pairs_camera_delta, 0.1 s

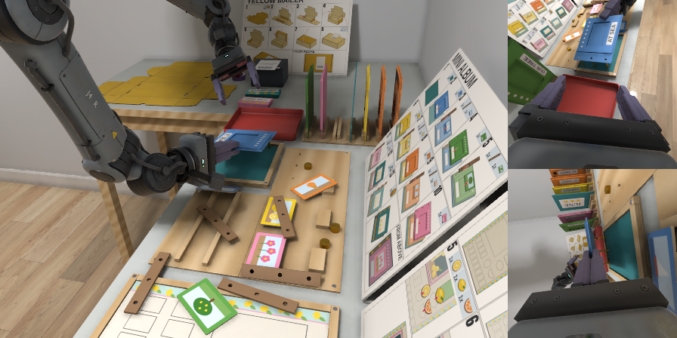R -49 -46 828, 63 -27 73, 1 94 34, 5. L -40 -211 1045, 26 88 -41, -89 38 25, 94. Base. Camera 463, -5 -86 -52

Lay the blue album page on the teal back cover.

R: position x=+0 y=+3 z=+2 grip=-5 | L: position x=+0 y=+0 z=+0 | base forward=+0 left=+0 turn_left=+0.0
